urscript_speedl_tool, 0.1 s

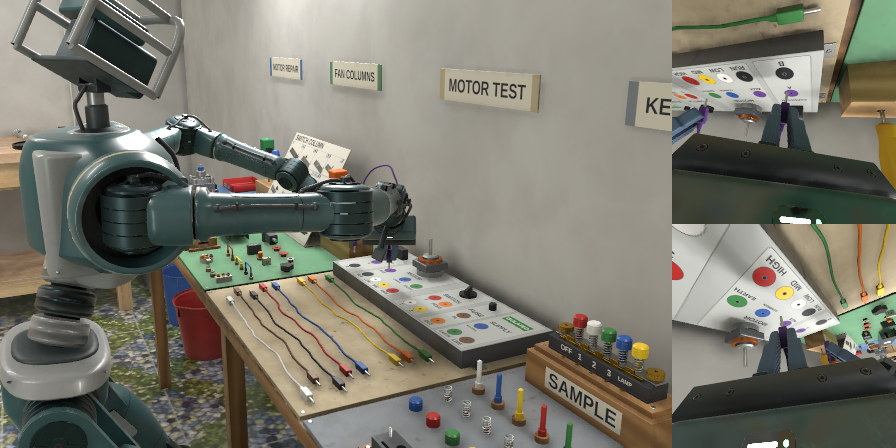R 112 463 1443, 6 76 65, -100 1 8, 11. L 32 465 1586, 66 75 5, -1 -5 100, 11. Base. Camera 572, 0 26 96, 100 1 0

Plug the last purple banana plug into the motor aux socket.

speedl(in_tool([-0.104, -0.006, 0.144, -0.06, -0.21, 0.07]), a=5) # right
rq_move(255) # right
speedl(in_tool([-0.051, 0.020, 0.083, -0.05, -0.10, -0.11]), a=5) # left
rq_move(254) # left
set_base([0.000, 0.000, 0.00])
